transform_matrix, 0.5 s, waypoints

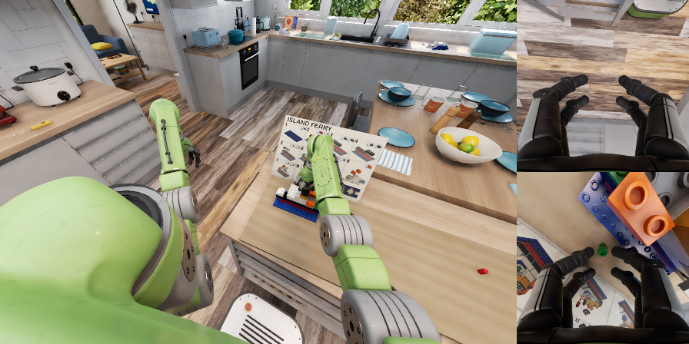R 619 62 37, 0 -1 -100, -75 66 0, 24, tips 19 -20 147, 18 20 147, -18 20 147, -18 -20 147. L 405 529 146, 0 0 -100, -100 -4 0, 43, tips 18 30 146, 18 -29 146, -18 -30 146, -18 30 147. Base. Camera 104 39 681, 59 31 -75, 46 -89 0
right matrix: -0.660 -0.751 -0.001 0.619 -0.751 0.660 -0.007 0.062 0.006 -0.004 -1.000 0.037; gripper: 0.024; thumb: 0.019 -0.020 0.147; index: 0.018 0.020 0.147; middle: -0.018 0.020 0.147; ring: -0.018 -0.020 0.147
left matrix: 0.044 -0.999 -0.001 0.405 -0.999 -0.044 -0.003 0.529 0.003 0.001 -1.000 0.146; gripper: 0.043; thumb: 0.018 0.030 0.146; index: 0.018 -0.029 0.146; middle: -0.018 -0.030 0.146; ring: -0.018 0.030 0.147
base: 0.000 0.000 0.000

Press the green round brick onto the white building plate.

right matrix: -0.660 -0.751 0.001 0.619 -0.751 0.660 -0.006 0.062 0.004 -0.004 -1.000 0.034; gripper: 0.008; thumb: 0.019 -0.012 0.146; index: 0.018 0.012 0.147; middle: -0.018 0.010 0.147; ring: -0.018 -0.011 0.147
left matrix: 0.044 -0.999 0.000 0.405 -0.999 -0.044 -0.003 0.529 0.003 0.001 -1.000 0.146; gripper: 0.044; index: 0.018 -0.030 0.146; middle: -0.018 -0.029 0.146; ring: -0.018 0.030 0.146
